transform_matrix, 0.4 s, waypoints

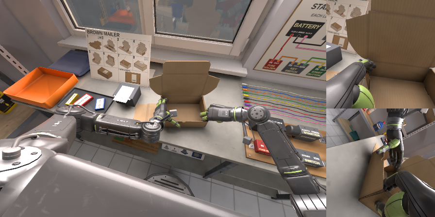R 467 -101 47, 34 27 -90, -16 96 23, 4, tips 15 40 121, 23 58 124, 6 61 125, -10 43 56, -22 42 51. L 447 67 64, 48 -52 -71, -79 -61 -10, 96, tips 15 31 111, 21 -124 112, 5 -124 113, -14 -126 109, -29 -119 90. Base. Head 16 54. Camera 91 19 594, 56 16 -81, 28 -96 0
right matrix: -0.926 -0.163 0.341 0.467 -0.070 0.960 0.270 -0.101 -0.372 0.226 -0.900 0.047; gripper: 0.004; thumb: 0.015 0.040 0.121; index: 0.023 0.058 0.124; middle: 0.006 0.061 0.125; ring: -0.010 0.043 0.056; little: -0.022 0.042 0.051
left matrix: 0.378 -0.789 0.484 0.447 -0.606 -0.606 -0.516 0.067 0.700 -0.098 -0.707 0.064; gripper: 0.096; thumb: 0.015 0.031 0.111; index: 0.021 -0.124 0.112; middle: 0.005 -0.124 0.113; ring: -0.014 -0.126 0.109; little: -0.029 -0.119 0.090
base: 0.000 0.000 0.000
head: 0.280 0.947

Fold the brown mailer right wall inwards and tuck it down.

right matrix: -0.962 -0.163 0.217 0.467 -0.134 0.981 0.143 -0.097 -0.236 0.109 -0.966 0.048; gripper: 0.000; thumb: 0.016 0.044 0.121; index: 0.023 0.059 0.125; middle: 0.006 0.057 0.123; ring: -0.010 0.043 0.055; little: -0.021 0.042 0.051
left matrix: 0.376 -0.793 0.479 0.447 -0.603 -0.602 -0.524 0.066 0.704 -0.092 -0.704 0.063; thumb: 0.015 0.030 0.113; middle: -0.001 -0.122 0.113; ring: -0.006 -0.119 0.112; little: -0.029 -0.120 0.089
